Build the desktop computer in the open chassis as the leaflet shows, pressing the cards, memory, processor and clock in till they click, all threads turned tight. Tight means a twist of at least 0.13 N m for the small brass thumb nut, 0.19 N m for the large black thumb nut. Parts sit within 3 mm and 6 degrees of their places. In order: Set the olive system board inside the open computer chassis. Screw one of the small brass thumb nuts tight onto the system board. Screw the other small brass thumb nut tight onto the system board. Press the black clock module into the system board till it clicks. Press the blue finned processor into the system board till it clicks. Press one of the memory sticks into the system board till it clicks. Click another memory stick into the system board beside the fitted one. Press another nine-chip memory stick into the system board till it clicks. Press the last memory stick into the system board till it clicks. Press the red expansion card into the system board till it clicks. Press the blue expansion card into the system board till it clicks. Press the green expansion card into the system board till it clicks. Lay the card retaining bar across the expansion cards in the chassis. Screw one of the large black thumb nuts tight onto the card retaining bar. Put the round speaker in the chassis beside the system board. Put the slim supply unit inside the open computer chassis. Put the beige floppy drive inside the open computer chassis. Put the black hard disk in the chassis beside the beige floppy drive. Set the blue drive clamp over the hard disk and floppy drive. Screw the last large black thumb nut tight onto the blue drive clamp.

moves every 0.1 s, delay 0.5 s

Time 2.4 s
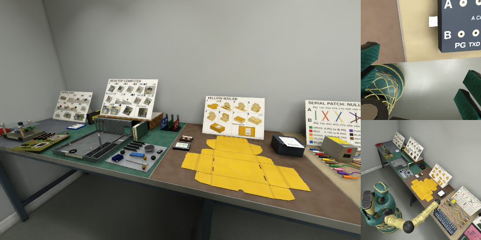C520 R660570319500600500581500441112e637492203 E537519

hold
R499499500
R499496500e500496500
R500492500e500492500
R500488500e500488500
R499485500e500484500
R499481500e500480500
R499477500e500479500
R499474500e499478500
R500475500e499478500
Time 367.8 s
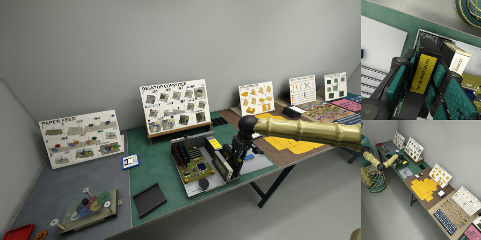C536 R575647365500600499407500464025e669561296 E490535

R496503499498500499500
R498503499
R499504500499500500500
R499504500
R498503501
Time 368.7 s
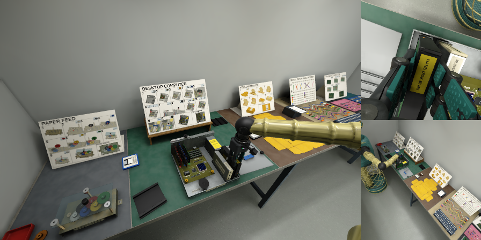C536 R572650363501600495407499464025e667560300 E490535

R500508499503500501500
R500508500
R499506500
R499502500
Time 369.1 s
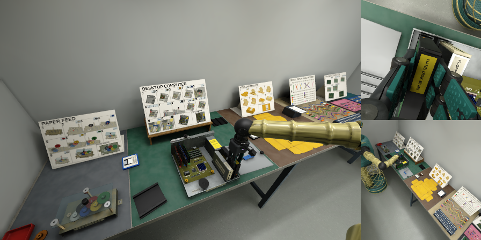C536 R572652364501600496407499464025e666560301 E490535

hold
hold
R499500500500500500510
R499500500500500500508
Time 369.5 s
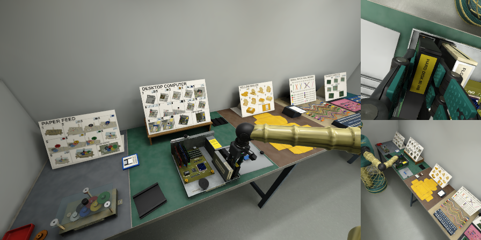C536 R572657363499600500407499464025e668562299 E490535

hold
hold
R500496499
R500491499
R499483500
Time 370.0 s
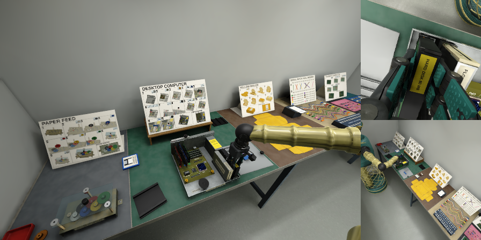C536 R572658363499600500407499464026e667562300 E490535

R499475500
R499474499
R499480499
R500489499500500500500
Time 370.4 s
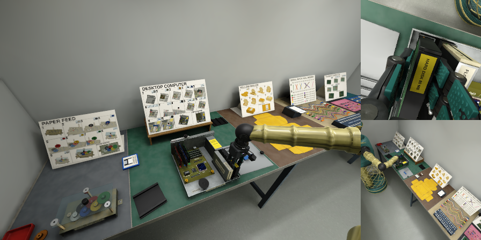C536 R572657363499600500407499464033e667562300 E490535

R500496500
R499499500
hold
hold
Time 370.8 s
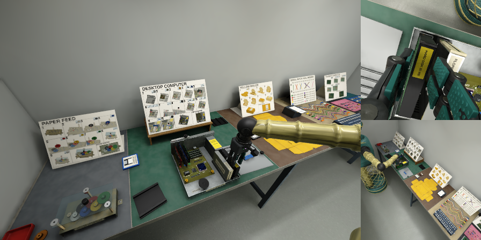C536 R572648363499600500407499464033e669560297 E490535

R500496500
R501492500
R505487503500500499500e502503496
R511485508500499499540
